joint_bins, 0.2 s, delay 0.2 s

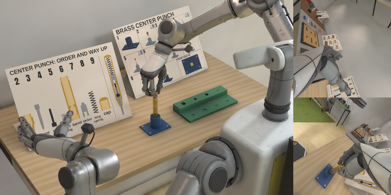R joints 118 45 -128 89 -5 46 92, 591 -13 156, 0 -2 -100, -19 98 -2, 9, tips 16 37 133, 26 62 135, 6 62 134, -11 46 60. L joints -16 54 73 137 -115 66 -64, 398 492 362, 91 -40 8, -41 -90 12, 104, tips 9 10 133, 25 -112 135, 6 -113 135, -11 -113 131. Torso joints 641. Base. Camera -580 886 1072, 68 -50 -54, -60 -80 -1

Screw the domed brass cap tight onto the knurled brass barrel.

160 113 96 158 149 69 188 0 128 130 127 127 127 128 128 128 128 128 128 128 128 128 128 128 128 128 128 255 128 128 128 128 128 128 128 128 128 128 128 128 128 128 128 128
